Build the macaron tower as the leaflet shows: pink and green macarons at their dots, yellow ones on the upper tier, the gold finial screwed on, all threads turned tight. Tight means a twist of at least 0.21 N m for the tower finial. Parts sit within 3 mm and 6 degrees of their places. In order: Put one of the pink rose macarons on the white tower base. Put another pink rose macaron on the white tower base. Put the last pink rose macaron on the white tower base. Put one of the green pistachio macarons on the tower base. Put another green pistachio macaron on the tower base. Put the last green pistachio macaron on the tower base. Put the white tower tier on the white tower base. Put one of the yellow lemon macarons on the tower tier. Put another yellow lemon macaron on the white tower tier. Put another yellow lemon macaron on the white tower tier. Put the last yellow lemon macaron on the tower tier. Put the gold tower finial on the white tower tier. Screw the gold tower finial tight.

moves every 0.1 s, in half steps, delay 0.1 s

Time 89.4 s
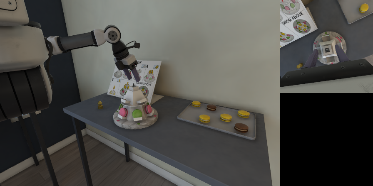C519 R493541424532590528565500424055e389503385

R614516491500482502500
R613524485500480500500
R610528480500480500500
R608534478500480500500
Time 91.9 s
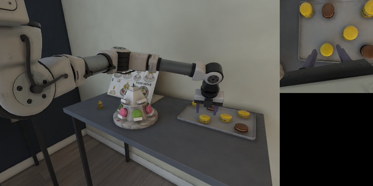C519 R577582405516591539592500461062e480514396

R497516504
R499528504
R499536504
R501534504
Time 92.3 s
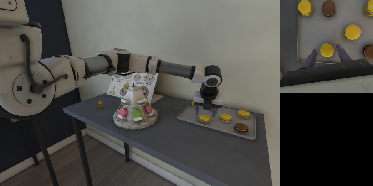C519 R577586406516591539592500461062e480515396

R501528504
R502518502
R500512500
hold
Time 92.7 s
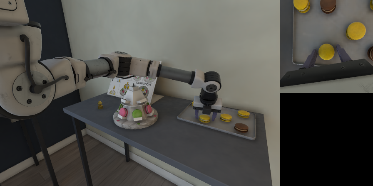C519 R577591406516591539592500461062e480519396

hold
R500500502500500498481
hold
hold
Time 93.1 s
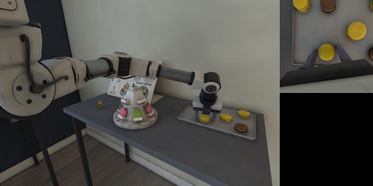C519 R577591406517591539592500461062e480519396

hold
hold
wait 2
R500500498500502500495
hold
